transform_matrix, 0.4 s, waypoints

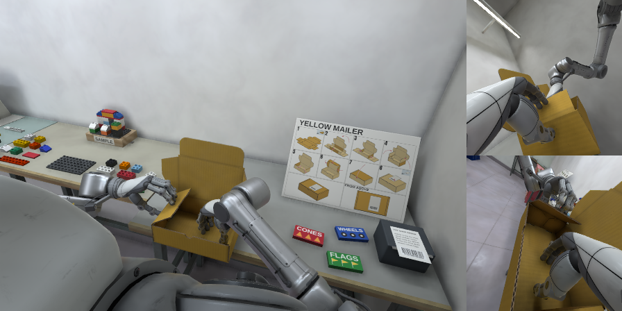R 558 -65 819, 1 0 -100, 42 91 1, 50, tips 13 18 134, 25 83 136, 6 84 135, -12 84 132. L 559 91 882, 2 -81 -59, -20 57 -79, 50, tips 13 -18 134, 25 -85 136, 6 -83 135, -11 -85 131. Base. Camera 4 -243 1437, 84 20 -50, 26 -96 6
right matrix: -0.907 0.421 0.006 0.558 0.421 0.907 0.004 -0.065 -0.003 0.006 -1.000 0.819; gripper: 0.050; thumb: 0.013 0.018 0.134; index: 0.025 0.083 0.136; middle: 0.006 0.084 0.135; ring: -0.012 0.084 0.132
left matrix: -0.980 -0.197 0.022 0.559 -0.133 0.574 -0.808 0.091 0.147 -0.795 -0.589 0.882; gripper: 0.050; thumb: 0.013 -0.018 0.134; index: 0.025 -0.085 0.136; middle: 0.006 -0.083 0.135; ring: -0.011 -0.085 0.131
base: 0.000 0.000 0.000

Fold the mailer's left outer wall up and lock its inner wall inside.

right matrix: -0.911 0.412 -0.001 0.556 0.412 0.911 0.010 -0.067 0.005 0.009 -1.000 0.807; gripper: 0.035; thumb: 0.014 0.023 0.134; index: 0.025 0.085 0.136; middle: 0.006 0.084 0.136
left matrix: -0.999 -0.046 -0.004 0.557 -0.033 0.770 -0.638 0.081 0.032 -0.637 -0.770 0.876; thumb: 0.014 -0.018 0.134; index: 0.025 -0.084 0.136; middle: 0.007 -0.083 0.135; ring: -0.011 -0.086 0.131
